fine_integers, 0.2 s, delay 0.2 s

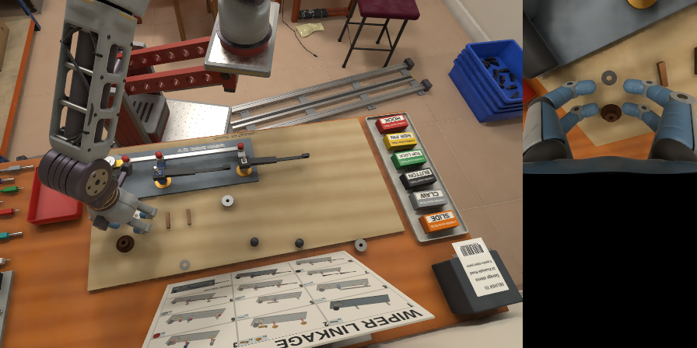R 111 -633 827, 0 0 -100, 100 -8 0, 34, tips 19 -25 130, 18 25 131, -18 25 130, -18 -25 130. Base. Camera 405 -814 1508, 0 46 -89, 99 11 5
11078,-63290,82677,-23070,-21296,-45,3381,1855,-2476,13034,1842,2505,13053,-1842,2463,13022,-1842,-2458,13042,0,0,0

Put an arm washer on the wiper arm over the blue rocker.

11088,-63290,80473,-23081,-21298,-19,2922,1855,-2023,13115,1842,2242,13100,-1842,2204,13093,-1842,-2191,13096,11,14,0
